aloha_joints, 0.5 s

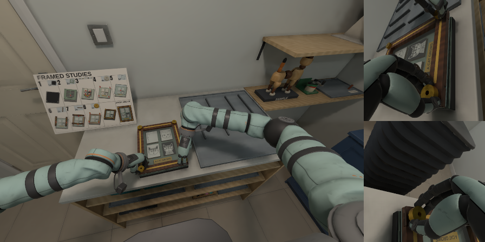R joints 61 39 -66 87 137 -102 -60, 390 -92 57, 0 -1 -100, -83 56 -1, 16, tips 13 24 104, 21 53 105, 5 53 105. L joints 49 54 -67 124 58 -64 53, 382 88 55, 1 1 -100, -66 76 1, 16, tips 15 -25 104, 20 -54 105, 5 -54 105. Torso joints 311. Base. Head -12 42. Camera 107 -16 592, 68 -15 -72, -20 -98 1
[0.852, 0.943, -1.169, 2.163, 1.006, -1.126, 0.922, 0.20, 0.015, -0.025, 0.104, 0.020, -0.054, 0.105, 0.005, -0.054, 0.105, 1.072, 0.684, -1.145, 1.522, 2.393, -1.773, -1.050, 0.20, 0.013, 0.024, 0.104, 0.021, 0.053, 0.105, 0.005, 0.053, 0.105, 0.311, 0.000, 0.000, 0.000, -0.201, 0.742]

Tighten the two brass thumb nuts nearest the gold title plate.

[1.082, 0.921, -1.307, 1.820, 2.043, -1.028, -0.666, 0.01, 0.014, -0.041, 0.098, 0.019, -0.045, 0.103, 0.005, -0.043, 0.101, 0.876, 0.908, -1.058, 1.893, 1.790, -1.109, -0.285, 0.01, 0.015, 0.041, 0.098, 0.019, 0.044, 0.103, 0.005, 0.043, 0.101, 0.311, 0.000, 0.000, 0.000, -0.201, 0.741]
